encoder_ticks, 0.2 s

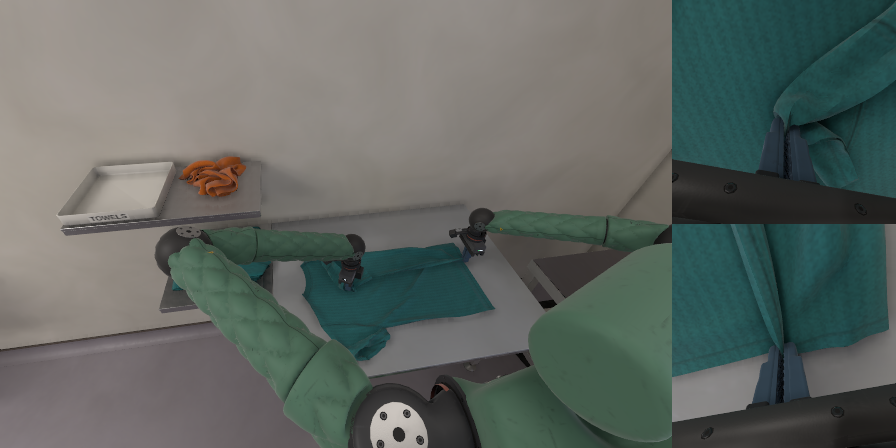R joints 85 52 -105 105 -98 73 -38, 745 -283 26, 0 0 -100, 100 4 0, 3. L joints 97 48 -121 118 81 -65 -47, 653 207 27, 0 0 -100, 89 -46 0, 4. Torso joints 699. Base. Camera -29 343 966, 73 -9 -67, -11 -99 2
3020,2642,857,3244,931,2880,1620,3,3149,2589,676,3386,2971,1306,1516,4,699,0,0,2048

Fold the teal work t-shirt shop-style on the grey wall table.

3021,2642,857,3244,931,2880,1620,2,3151,2593,676,3393,2972,1303,1521,2,699,0,0,2048
